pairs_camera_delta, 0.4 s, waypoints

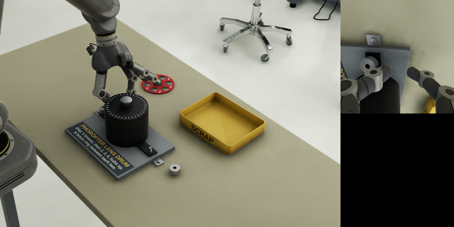R -147 -40 1638, 14 88 45, 75 -39 53, 27, tips 0 -23 174, 30 124 157, 0 27 178, -30 124 157. Camera 1043, 3 -78 -62

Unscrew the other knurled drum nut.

position x=-43 y=+1 z=+2 rotation rx=+0.0 ry=+0.6 rz=+0.4 grip=+6 thumb thumb_x=+0 thumb_y=-7 thumb_z=+2 index index_x=+0 index_y=+0 index_z=+1 middle middle_x=+0 middle_y=+0 middle_z=+0 ring ring_x=+0 ring_y=+0 ring_z=+0
